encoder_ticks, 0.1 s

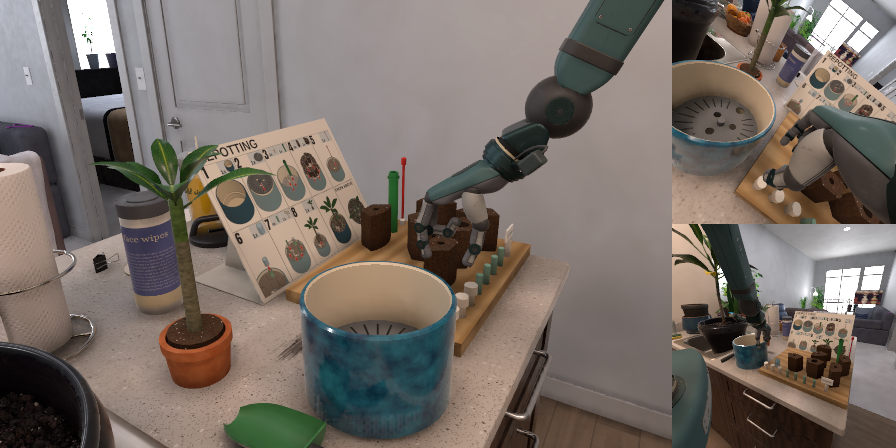R joints -41 21 134 -13 14, 389 320 1068, -7 13 -99, 86 51 0, 28, tips 15 17 124, 15 76 125, 6 43 74. Torso joints 789. Base. Camera -84 759 1358, 82 -45 -36, -49 -87 -3
1577,2285,3577,1898,2204,28,15,17,124,15,76,125,6,43,74,789,0,0,2048

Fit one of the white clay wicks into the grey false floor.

1598,2359,3591,1813,2197,28,15,17,124,16,76,125,6,43,74,789,0,0,2048
